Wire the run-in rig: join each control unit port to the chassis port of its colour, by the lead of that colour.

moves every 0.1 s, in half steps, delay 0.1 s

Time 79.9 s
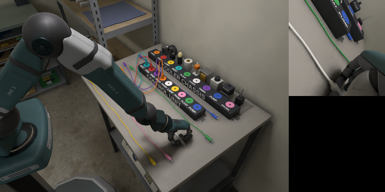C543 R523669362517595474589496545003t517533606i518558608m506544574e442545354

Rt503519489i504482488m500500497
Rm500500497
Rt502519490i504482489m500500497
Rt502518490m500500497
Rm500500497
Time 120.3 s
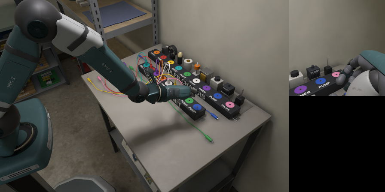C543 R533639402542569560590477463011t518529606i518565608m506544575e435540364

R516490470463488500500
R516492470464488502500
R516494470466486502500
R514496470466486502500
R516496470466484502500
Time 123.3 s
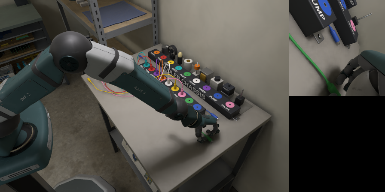C543 R549668363521593470586497552011t518529606i518565608m506544575e452558355

hold
Rt500500501i499500500
Rt500504501i500495501
hold
Rt501504500i501495500
Rt501503500i501495500
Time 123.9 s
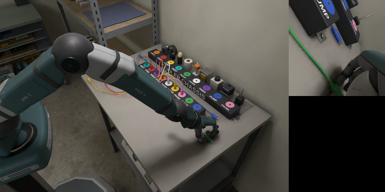C543 R550669364523593470585496552007t517531606i518562608m506543574e452558355

Ri501495500
Rt500502500i500495500
Rt500501499i500498499
Rt502509495i502491495m500500497
Rt503517490i504485490
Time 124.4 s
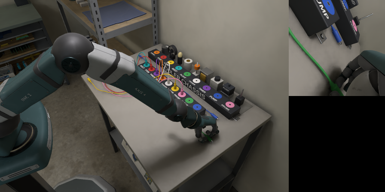C543 R550669364523593470585496552002t517534606i518557608m506543574e452558355

Rt503519489i504483488m500500497
Rt503520489i504481488m500500497
Rm500500497
Rt502519489m500500497
Rm500500497
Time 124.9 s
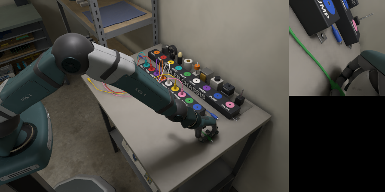C543 R550669364523593470585496552000t518536605i519557607m506544570e452558355

hold
R498502498m500500497
R497488503502502500500
R495470507506504499500i504481487m500500497
R496452509514512497500t502517490i504482488
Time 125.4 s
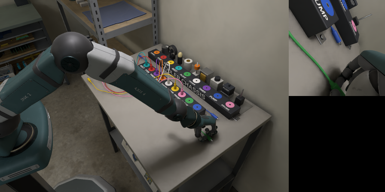C543 R549668364522593470586496551000t518536605i519557607m506544566e452558355

R496448511521520495500t501513493i503485491m500501497
R499446513525524494500t500509496i502489494
R497448515527524494500t500507497i501491495
R498452517529524493500i502491494m500501499
R496458517531524493500t501508496m500501500
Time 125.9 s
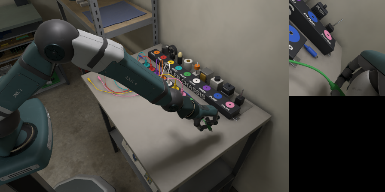C543 R549655368523596484592484535000t517535606i518557608m506545562e446550355

R496462519531524493500
R495468522531522493500
R495470524531520493500
R494476526534520494500
R492480528534520494500
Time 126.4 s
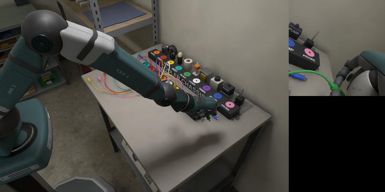C543 R547645374528596509596471506001t517535606i520556608m506546562e441544356

R493484530534518494500
R493486532536518494500
R493488532536516494500
R491492535536516494500
R491496535536514496500
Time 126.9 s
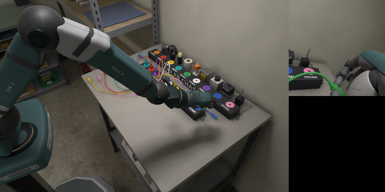C543 R546641383536587533593468481001t517535606i520556608m506546562e439543358

R490500537536514496500
R490500537538512496500
R490500537538512497500
R492500537538510497500
R492500537538510497500
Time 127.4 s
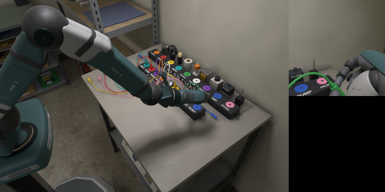C543 R544640393544571555589476460001t517535606i520556608m506546562e440544361

R492502539538508497500
R490506539539508499500
R490510539539506499500
R491516541539506499500
R491522541537504500500
